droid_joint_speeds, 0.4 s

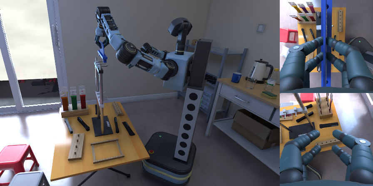R joints 73 48 -60 127 -120 76 -48, 496 -67 924, 60 39 -70, 54 -84 0, 23, tips 18 -20 131, 19 20 131, -19 19 131, -19 -19 131. L joints 120 46 -78 70 107 -105 78, 534 255 1121, 29 -29 -91, -71 -70 -1, 0, tips 19 4 130, 19 -9 131, -19 -9 130, -19 5 130. Torso joints 530. Base. Camera -190 1219 1303, 36 -84 -40, -90 -42 6

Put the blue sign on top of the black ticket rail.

[0.00, 0.00, 0.00, 0.00, 0.00, 0.00, 0.00, 0.79, 0.000, 0.000, 0.000, 0.000, 0.000, 0.000, 0.000, 0.000, 0.000, 0.000, 0.000, 0.000, 0.00, 0.00, 0.01, 0.01, 0.00, 0.00, 0.01, 1.00, 0.000, 0.000, 0.000, 0.000, 0.000, 0.000, 0.000, 0.000, 0.000, 0.000, 0.004, 0.004, 0.000, 0.000, 0.000, 0.000]
